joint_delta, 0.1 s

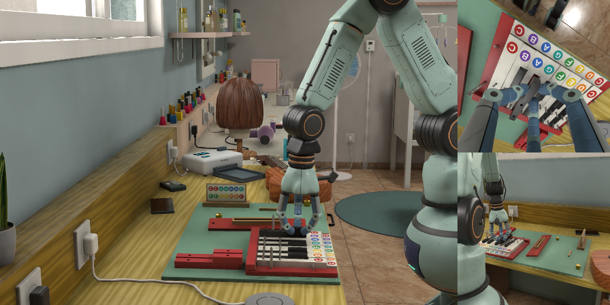R joints -21 13 129 -13 27 -58, 325 121 70, 4 -3 -100, 1 100 -3, 18, tips 0 -18 146, 15 8 145, -14 8 146. Torso joints 196. Base. Camera 371 1483 521, 8 -98 -20, -100 -8 -1

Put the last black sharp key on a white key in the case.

R500508501496492504485t500505498i499497499m501496499
